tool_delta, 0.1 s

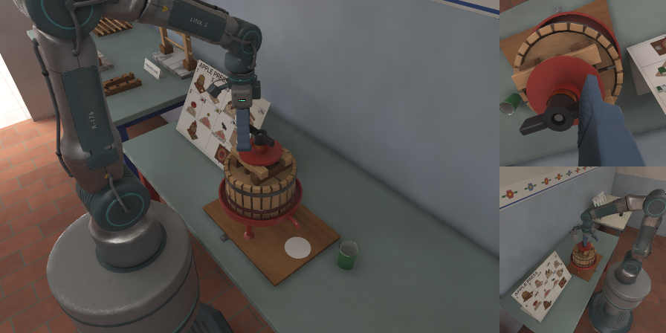R -29 577 798, 0 100 -1, -2 1 100, 90. Base. Camera 904, -1 66 75, 100 2 0

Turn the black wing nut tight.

R493508499499500500500 B500500500
